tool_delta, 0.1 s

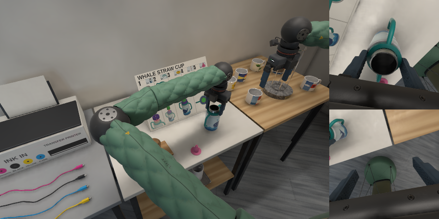R 447 449 662, 0 100 0, 93 0 37, 110. L 225 619 681, 0 100 0, 73 0 -68, 65. Base. Camera 744, -2 67 74, 100 3 0

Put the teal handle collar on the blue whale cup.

R500500500 L500499500499500500514 B500500500
